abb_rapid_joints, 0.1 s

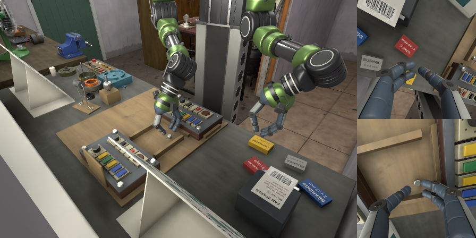R joints -46 11 70 -39 -66 -105, 451 76 54, 0 0 -100, -96 29 0, 21, tips 0 -20 146, 12 18 147, -12 18 146. L joints 48 -5 97 49 -114 63, 371 377 129, 18 -17 -97, 19 -96 20, 5, tips 0 12 146, 12 -10 147, -12 -10 147. Torso joints 841. Base. Camera 941 479 558, -66 -48 -59, -57 82 -3
T_ROB_R: MoveAbsJ [-46.3,10.6,70.0,-38.9,-65.7,-105.0], vmax, fine, tool0;
T_ROB_R: g_MoveTo 20.7;
T_ROB_R: Set_thumb [0.0,-19.6,145.6];
T_ROB_R: Set_index [11.5,18.4,146.9];
T_ROB_R: Set_middle [-11.5,18.2,146.3];
T_ROB_L: MoveAbsJ [47.7,-4.6,97.0,49.0,-113.8,62.9], vmax, fine, tool0;
T_ROB_L: g_MoveTo 4.8;
T_ROB_L: Set_thumb [0.0,11.7,145.7];
T_ROB_L: Set_index [11.5,-10.3,146.5];
T_ROB_L: Set_middle [-11.5,-10.0,147.0];
Set_torso [841.0];
Set_base [0.0,0.0,0.0];

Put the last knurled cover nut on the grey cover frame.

T_ROB_R: MoveAbsJ [-46.3,11.6,64.9,-40.2,-62.6,-102.0], vmax, fine, tool0;
T_ROB_R: Set_thumb [0.0,-19.1,145.5];
T_ROB_R: Set_index [11.5,17.9,146.8];
T_ROB_R: Set_middle [-11.5,18.3,146.3];
T_ROB_L: g_MoveTo 5.2;
T_ROB_L: Set_index [11.5,-10.7,146.6];
T_ROB_L: Set_middle [-11.5,-10.0,146.2];
Set_base [0.1,-0.2,0.0];
